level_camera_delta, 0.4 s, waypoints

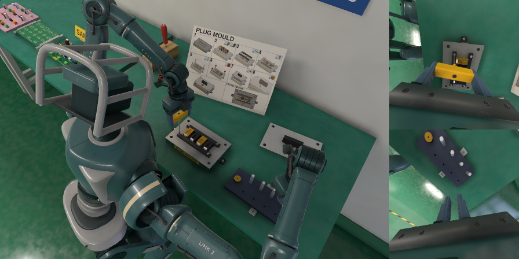R 284 763 341, 0 100 -1, 93 1 36, 16. L -40 789 669, 2 100 -2, 73 0 69, 75. Base. Camera 944, 2 79 61, 100 -2 0

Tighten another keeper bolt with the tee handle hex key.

R500500500 L498503499499556500490
